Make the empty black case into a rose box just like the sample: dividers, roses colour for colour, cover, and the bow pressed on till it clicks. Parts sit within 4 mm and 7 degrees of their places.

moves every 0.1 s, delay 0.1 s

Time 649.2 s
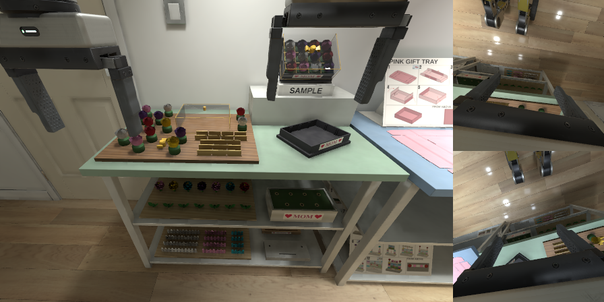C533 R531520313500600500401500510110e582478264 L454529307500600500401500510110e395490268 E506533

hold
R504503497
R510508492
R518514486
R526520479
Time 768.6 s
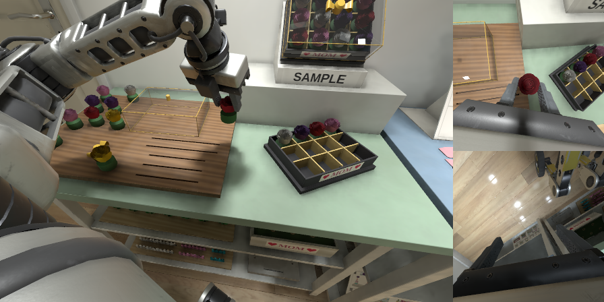C543 R600566219500600500415500553110e606542155 L504552346523587544589500454039e421529327 E532542

L552500498e554499515
L552501498500499500500e554496510
Re501502501 L552502498500499500500
L552501498
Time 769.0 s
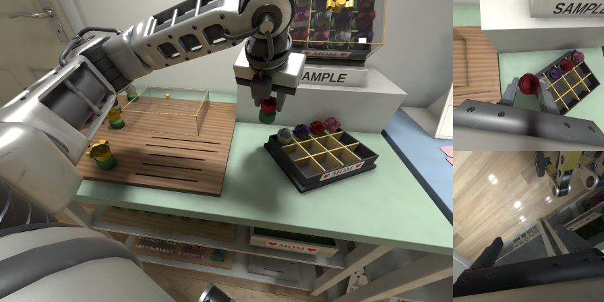C543 R600565219500600500415500553110e606541155 L527551345522587545590500456039e445527334 E532543

L551502498
L552504498500499499500
L552503498
L551502499
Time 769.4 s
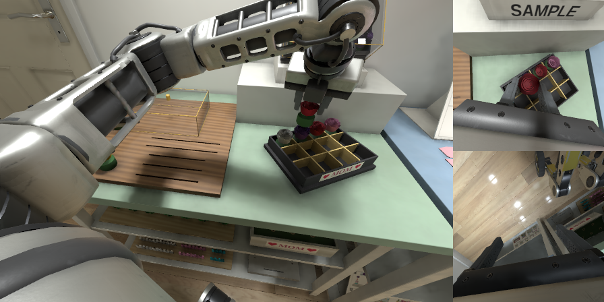C543 R600565219500600500415500553110e606542155 L550553344521587545590500457039e467526333 E532542

L550502499501500500500
L544503499
L536502499
L525501500500500499500
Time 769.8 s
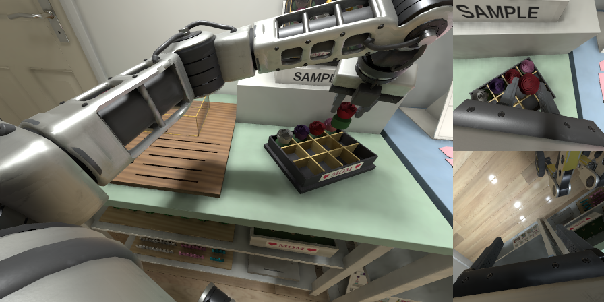C543 R600565219500600500415500553110e606542155 L570554343520587545591501458039e487524326 E532542

L516500500
L508500501
hold
hold
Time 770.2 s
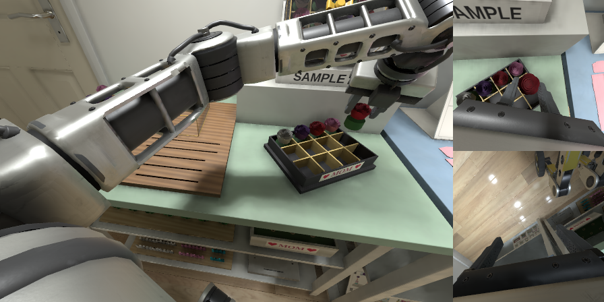C543 R600565219500600500415500553110e606542155 L576555343521587545591500458039e495523322 E532542

hold
hold
L500509501
L500518501
L500522501
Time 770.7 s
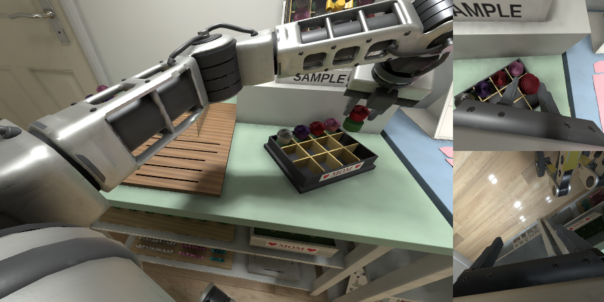C543 R600565219500600500415500553110e606542155 L576557343521587545591500458039e494524323 E532542

L499521500
L500518500
L500515500
L500514500
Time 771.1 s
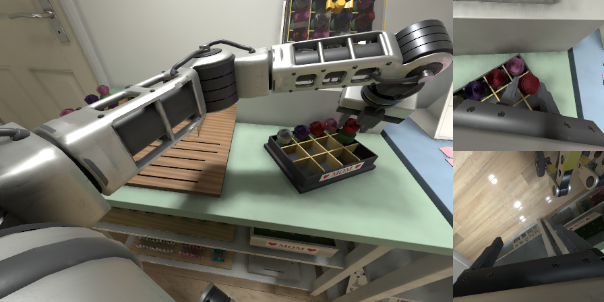C543 R600565219500600500415500553110e606542155 L576566344521587545591500458039e494529323 E532542

L500514500
L500513500
L500510500
L500506500
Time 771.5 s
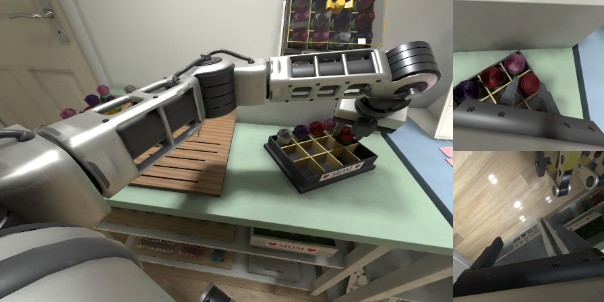C543 R600565219500600500415500553110e606542155 L576572344521587545591500458039e493532324 E532542

hold
hold
L500501500500500500515
hold
hold
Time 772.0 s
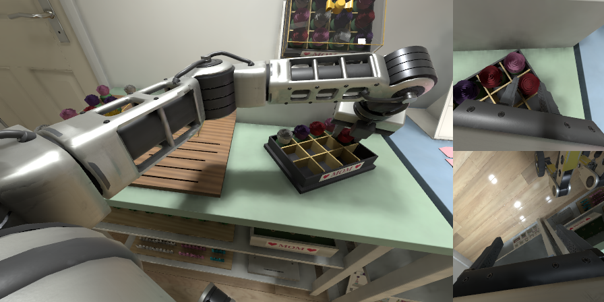C543 R600565219500600500415500553110e606542155 L576572344521587546591500458048e493533324 E532542

hold
L500494500
L500485500
L497474500
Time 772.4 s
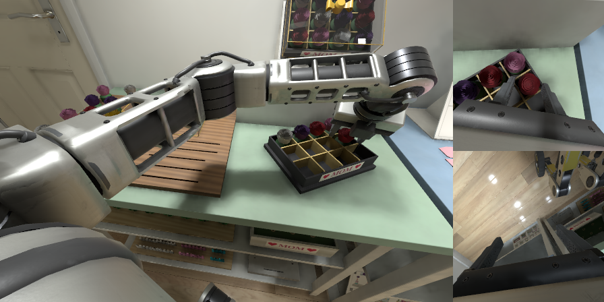C543 R600565219500600500415500553110e606542155 L576572344521587545591500458054e493532324 E532542

L492465501
L482464505500498500500
L469469509500496500500
L458478512500495500500
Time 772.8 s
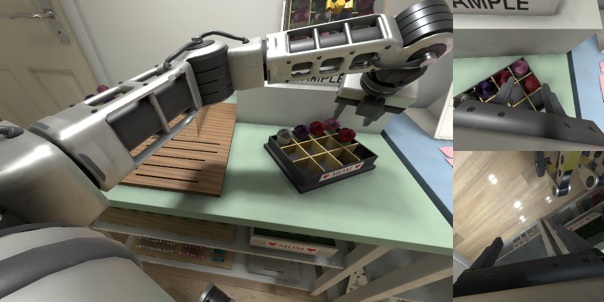C543 R600565219500600500415500553110e606542155 L572558345521586546591500459054e490526325 E532542

L451487513499495500500
L449493514499494500500
L448496514500493501500
L447498513500493501500
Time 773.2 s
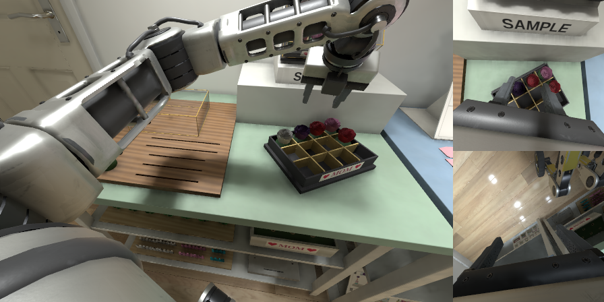C543 R600565219500600500415500553110e606542155 L552551350518587547594499466054e473524332 E532542

L447499513500494500500
L448499514500494500500
L448499514499493501500
L448499514499493501503
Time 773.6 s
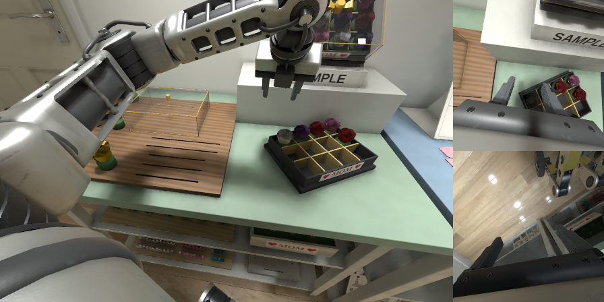C543 R600565219500600500415500553110e606542155 L529550356513586549597499475054e453525334 E532542

L448499514500494501500
L448500514500494500500
L448501513500494500500
L448502513500494501500
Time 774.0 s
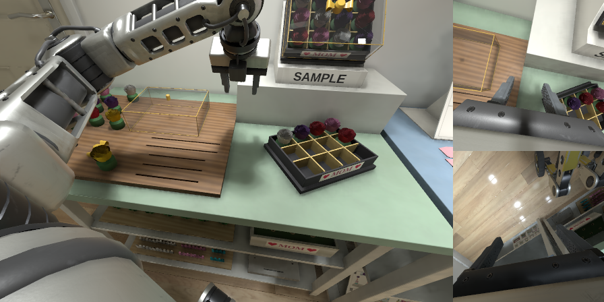C543 R600565219500600500415500553110e606542155 L506550362508586550599500485057e433527332 E532542

L448503514500493501500
L448504514500493500500
L448504514500494500500
L449505513500494500500
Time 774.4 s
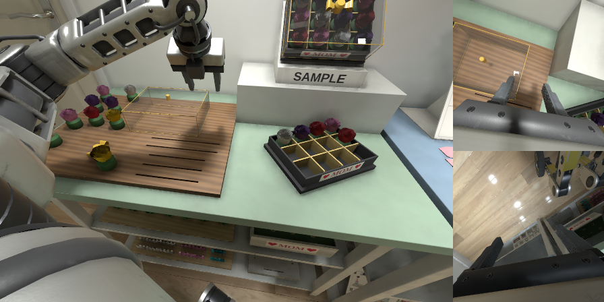C543 R600565219500600500415500553110e606542155 L482551368503586550600500494057e415529324 E532542

L449505513500493500500
L448506513500493501500
L448507514500494501500
L449508514500494500500
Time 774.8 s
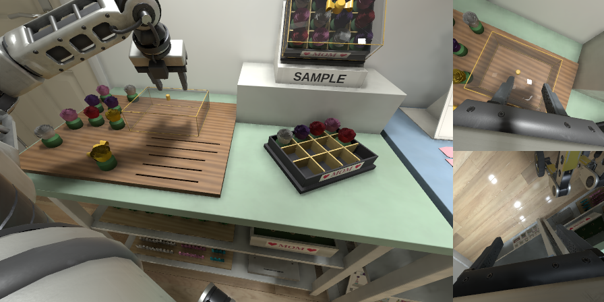C543 R600565219500600500415500553110e606542155 L460553373498586550600500504057e401530313 E532542

L449508513500494500500
L449509513500494500500
L449509514500493500500
L449509513500494500503
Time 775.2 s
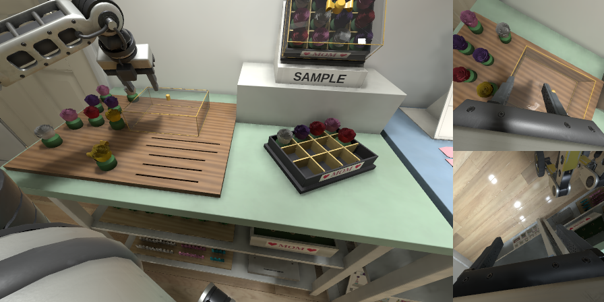C543 R600565219500600500415500553110e606542155 L437557379494587550599500513057e393529302 E532542

L449508513500495500500
L452508512500496500500
L459507511
L469505508
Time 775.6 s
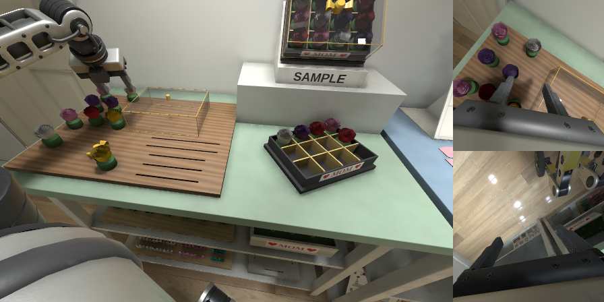C543 R600565219500600500415500553110e606542155 L415561385490587549598500521060e389528295 E532542

L479503505
L488502503
hold
hold
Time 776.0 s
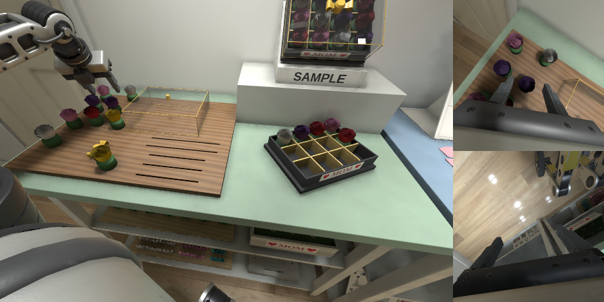C543 R600565219500600500415500553110e606542155 L404562387490587549598500521060e388528293 E532542

hold
hold
hold
L501504500500502500500e499503499
L501508499500505500500e497504497
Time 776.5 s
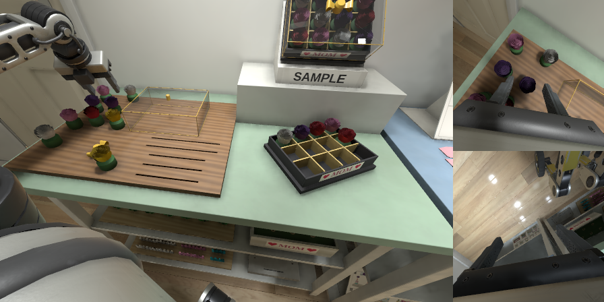C543 R600565219500600500415500553110e606542155 L404562387490587549598500521060e388528293 E532542

L501511500500509500500
L501513500501511500500
L500514499500510500500
L500511500500508500500
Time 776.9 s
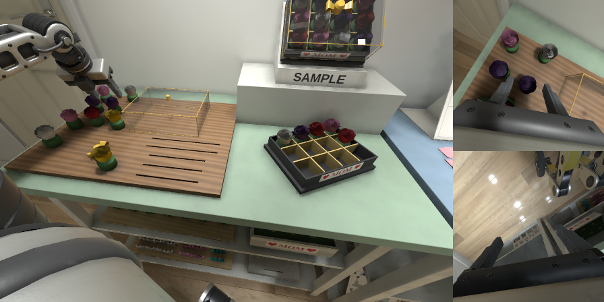C543 R600566219500600500415500553110e606542155 L405568387495587550600500509060e387529291 E532542

L500510500
L500509500500501500500
L500506500
hold
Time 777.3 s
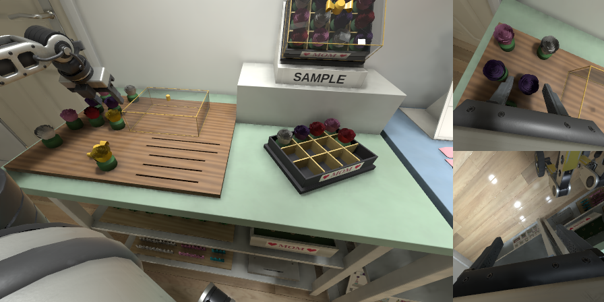C543 R600566219500600500415500553110e606542155 L405572387499587550600500502060e386529290 E532542

hold
L500500500500500500460
L500500500500500500460
L500500500500500500460
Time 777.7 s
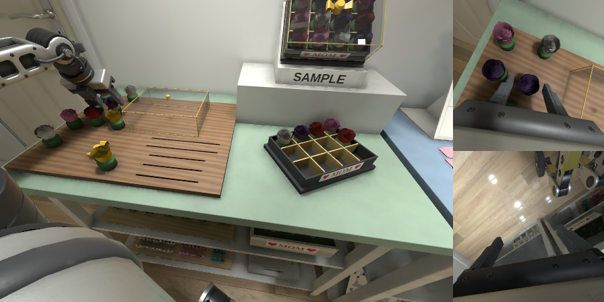C543 R600566219500600500415500553110e606542155 L405573387499587550600500502046e386529290 E532542

L500500500500500500490
L500500500500500500490
L500500500500500500490
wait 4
L500491500
L501481500
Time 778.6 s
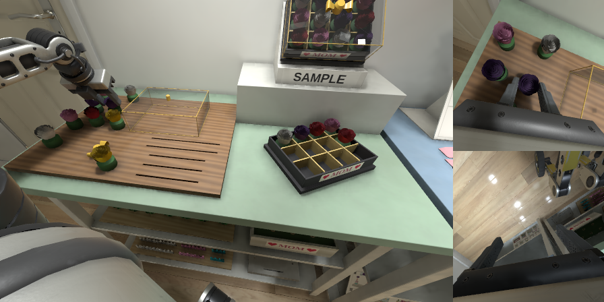C543 R600566219500600500415500553110e606542155 L405572387499587550600500502039e386529290 E532542

L506472498
L513467496
L526467492500502500500
L539471489500503500500
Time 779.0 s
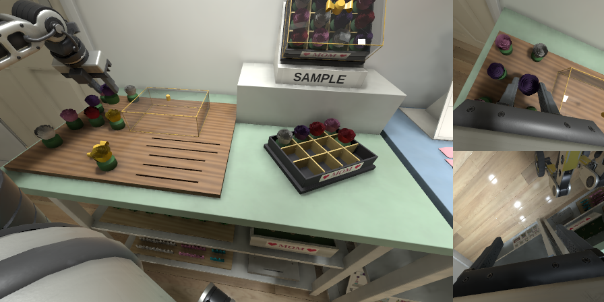C543 R600566219500600500415500553110e606542155 L409560386499586550600500502039e387529291 E532542

L546476487500504500500
L548481486500505500500
L549485485500505500500
L551489484499505500500
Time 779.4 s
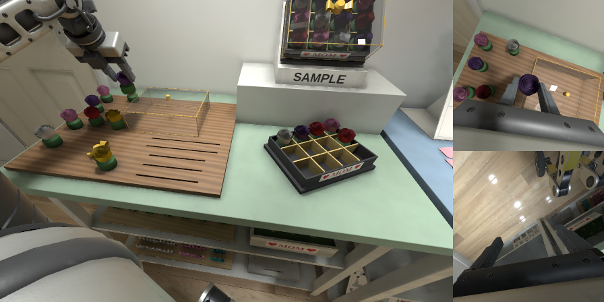C543 R600566219500600500415500553110e606542155 L429550380502586551600500495039e389529296 E532542

L552493484499505500500
L551495485500505500500
L551497485500505500500
L552499485500505499500
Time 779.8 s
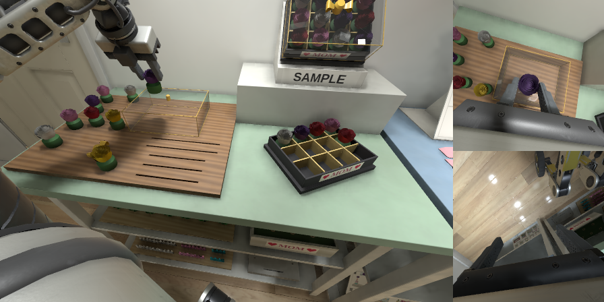C543 R600566219500600500415500553110e606542155 L452546373505586550599501488039e395529305 E532542

Re500500500 L552501484500505499500e523498524
L552502484500505500500e527497525
L552502484500505500500e530497525
L551504484499505500500
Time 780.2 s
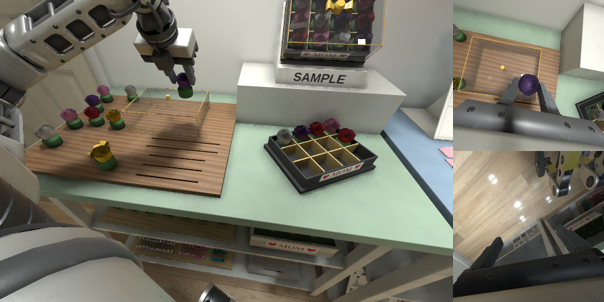C543 R600565219500600500415500553110e606542155 L475547366509586550598500481039e406529316 E532542

L551505484499504500500
L552505485500504500500
L552505485500505500500
L551505484500506499500
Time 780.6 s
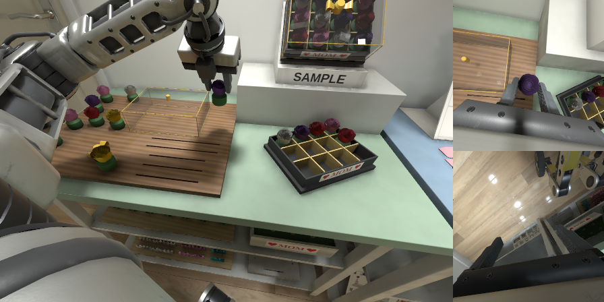C543 R600566219500600500415500553110e606542155 L498549360512587548597501474039e422528327 E532542

L551505484500505499500
L551505484500505500500
L552505485500505500500
L551505485500505499500e544497504
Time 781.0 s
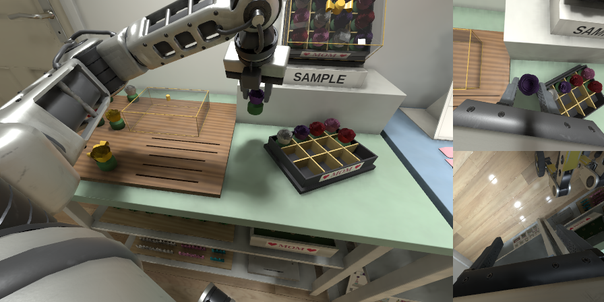C543 R600566219500600500415500553110e606542155 L521551353516587547594501467039e442528333 E532542

L551504484501505499500e546495500
L551504484501505500500e547495497
L552505484500504500500
L550504485500503499500
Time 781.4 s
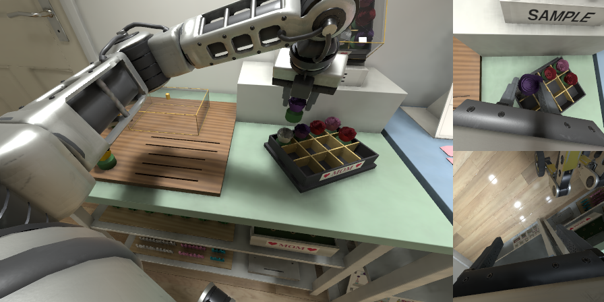C543 R600565219500600500415500553110e606542155 L543552346519587546592501460039e462526334 E532543

L544505486500503499500
L537503489
L526502492
L516502495
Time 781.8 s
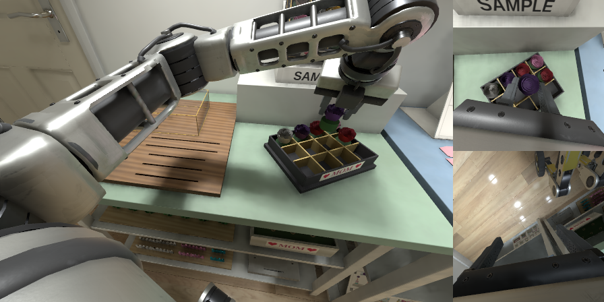C543 R600565219500600500415500553110e606542155 L562554340521587545591500457039e480525330 E532542

L507501498
L502500499
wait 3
L500501500
L501503500
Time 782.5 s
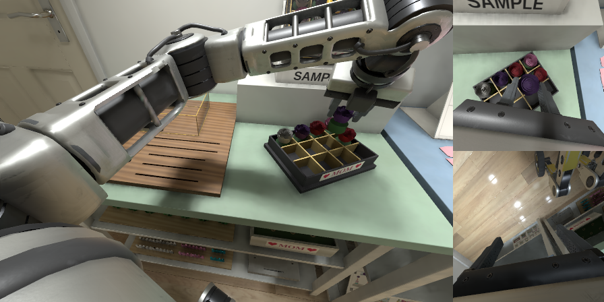C543 R600565219500600500415500553110e606542155 L565554339521587545590500457039e484525328 E532542

L501505500
L501506499
L501506499
L501505499
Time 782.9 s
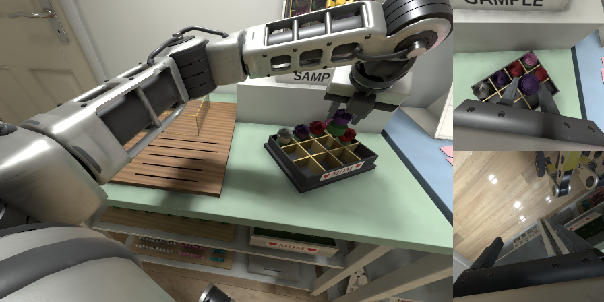C543 R600565219500600500415500553110e606542155 L565556339521587545590500457039e484526328 E532542

L500505499
L500506500
L500506500
L500506500
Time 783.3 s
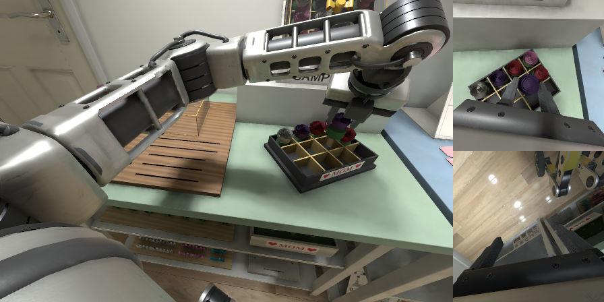C543 R600565219500600500415500553110e606542155 L565559339521586545590500457039e485527328 E532542

L500506500
L500505500
L500505500
L500505500
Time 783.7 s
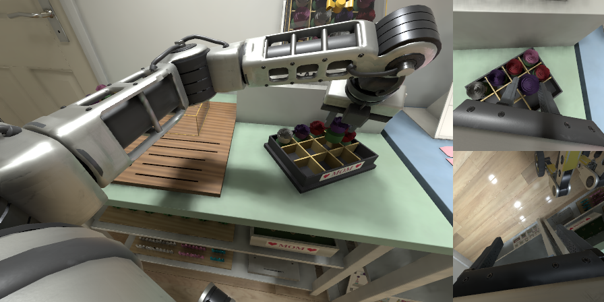C543 R600565219500600500415500553110e606542155 L565561339521587545590500457039e484529328 E532542

L500506501
L500506500
L500506500
L500506500
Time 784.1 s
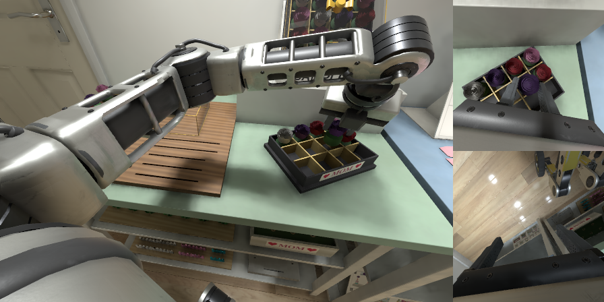C543 R600565219500600500415500553110e606542155 L565564339521587545590500457039e484530328 E532542

L500506500
L500505500
L500505500
L500505500
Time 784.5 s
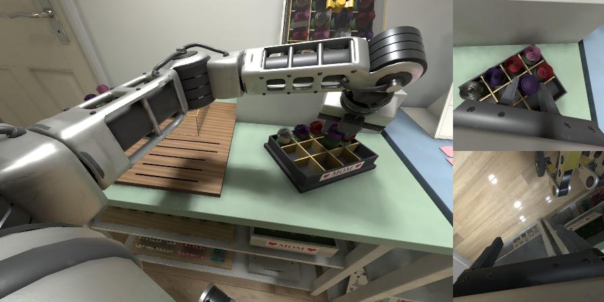C543 R600565219500600500415500553110e606542155 L565566339521587545590500457039e484531328 E532542

L500506500
L500506500
L500506500
L500505500
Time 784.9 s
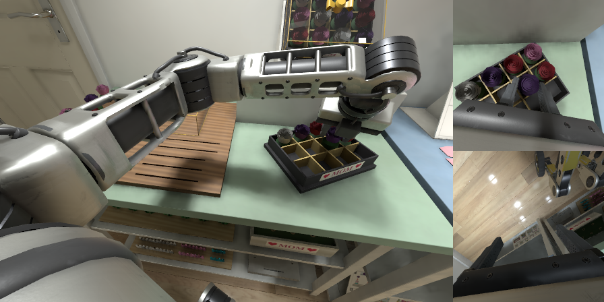C543 R600565219500600500415500553110e606542155 L565569339521587545590500457039e484532329 E532542

L500505500
L500506499
L500506499
L500505500
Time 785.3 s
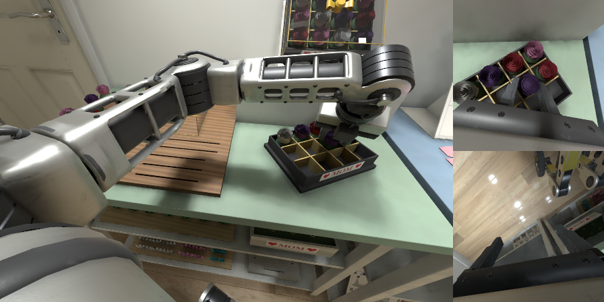C543 R600565219500600500415500553110e606542155 L565571339521587545590500457039e483534329 E532542

hold
L500500500
hold
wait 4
L500500500500500500515
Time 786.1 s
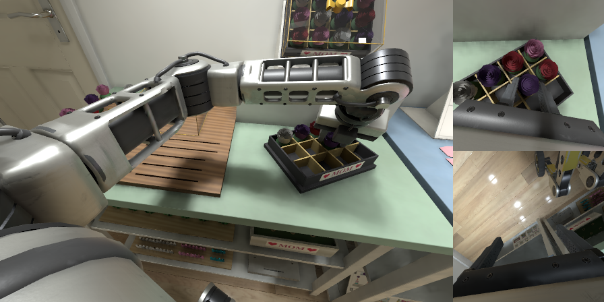C543 R600565219500600500415500553110e606542155 L565572339521587545590500457039e483534329 E532542

hold
hold
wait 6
L500500500500500500460
L500500500500500500460
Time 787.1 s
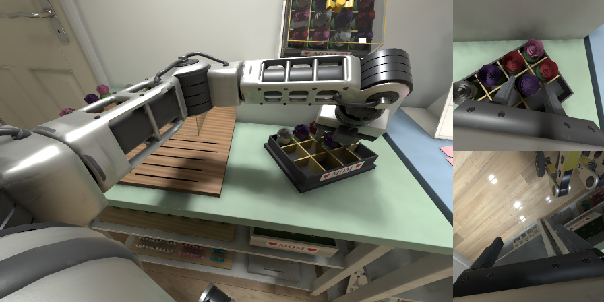C543 R600565219500600500415500553110e606542155 L565572339521587545590500457054e483534329 E532542

L500500500500500500460
L500500500500500500490
L500500500500500500490
L500500500500500500490
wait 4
L499498501
L499497501
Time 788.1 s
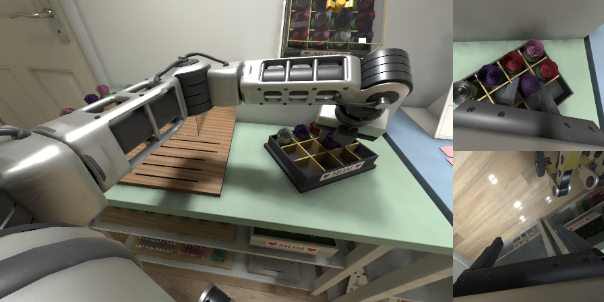C543 R600565219500600500415500553110e606542155 L565572339521587545590500457039e483534329 E532542

L499499501
L499502501
hold
hold
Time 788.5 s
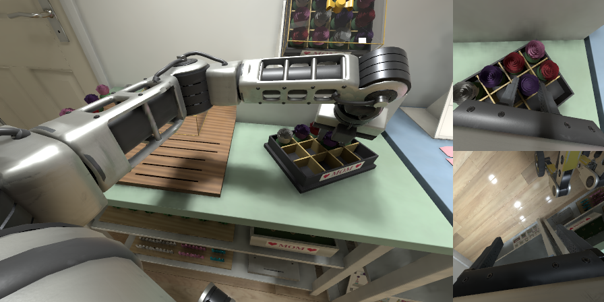C543 R600565219500600500415500553110e606542155 L565572339521587545590500457039e483534329 E532542

hold
L500501500500500501515
hold
hold
hold
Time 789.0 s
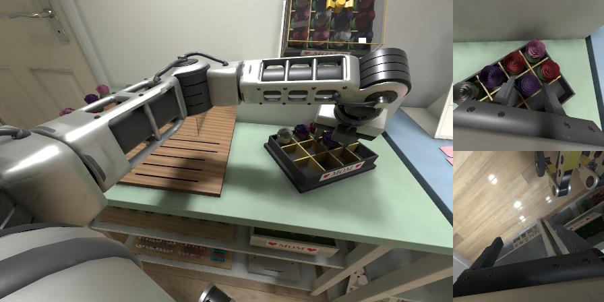C543 R600565219500600500415500553110e606542155 L565572339521587545590501457054e483534329 E532542

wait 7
L500498500
L500490500
L500481500
L500471500
